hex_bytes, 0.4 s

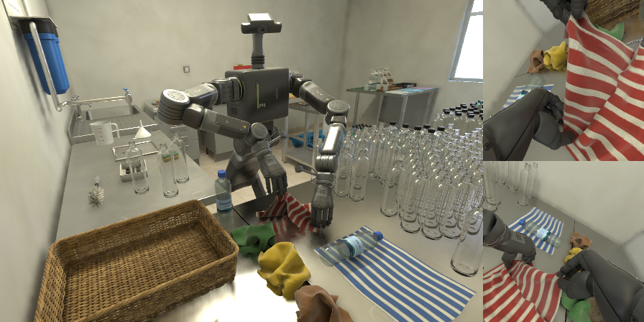R 120 455 815, 15 99 1, 36 -5 -93, 0, tips 17 46 122, 21 58 126, 4 53 125, -12 49 121, -27 51 109. L 256 589 810, -1 100 -2, 36 2 93, 33, tips 14 -19 125, 21 -67 126, 4 -66 126, -13 -67 122, -28 -70 109. Base. Camera 604, -2 38 93, 100 4 0

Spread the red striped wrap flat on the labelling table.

7FF806804800800800FFF8008008008008008008008008008008008008008008007FC7FA805800800800FFF81F6E579D7F98E37C080D87A7E180087A8017FE883800800800800
